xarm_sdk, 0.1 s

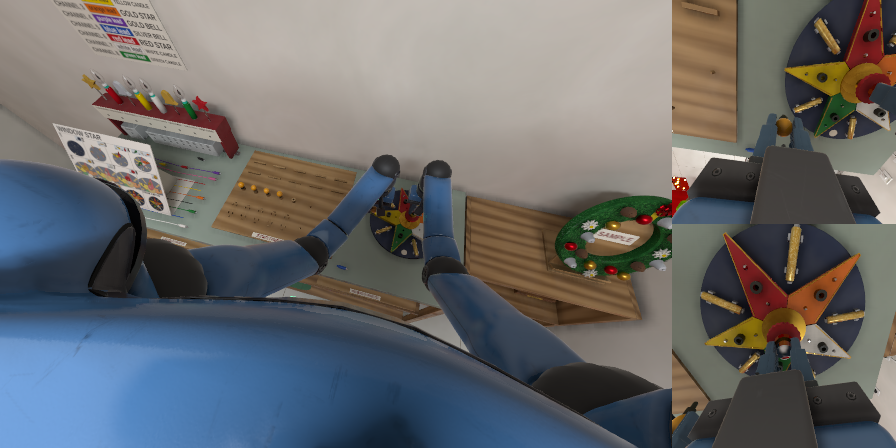R 607 -153 104, 0 -1 -100, 0 -100 1, 21. L 546 -1 146, 0 0 -100, 1 -100 0, 22. Base. Camera 92 17 881, 44 12 -89, 27 -96 0
right.set_servo_cartesian([607.3, -153.0, 103.9, 179.6, -0.1, 0.2])
right.set_gripper_position(189)
left.set_servo_cartesian([545.7, -0.7, 146.4, -179.9, -0.1, 0.5])
left.set_gripper_position(202)
base.move(0.0, 0.0, 0.0)

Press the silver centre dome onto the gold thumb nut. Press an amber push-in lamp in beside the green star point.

right.set_servo_cartesian([607.3, -153.2, 106.5, 179.8, -0.2, 0.2])
right.set_gripper_position(306)
left.set_servo_cartesian([544.9, -0.7, 146.4, -179.9, -0.2, 0.5])
left.set_gripper_position(12)
base.move(0.0, 0.1, 0.0)
